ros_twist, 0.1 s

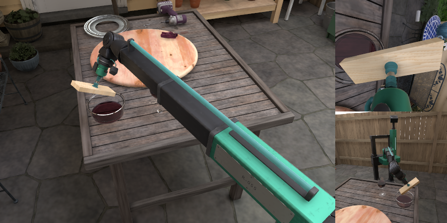R 923 -269 174, 19 56 -81, 27 76 59, 0. Camera 220 409 869, 36 -65 -67, -88 -48 -1

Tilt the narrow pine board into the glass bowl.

twist: {linear: {x: 0.003, y: -0.029, z: -0.101}, angular: {x: -0.02, y: 0.04, z: -0.04}}
gripper: {position: 0.000}
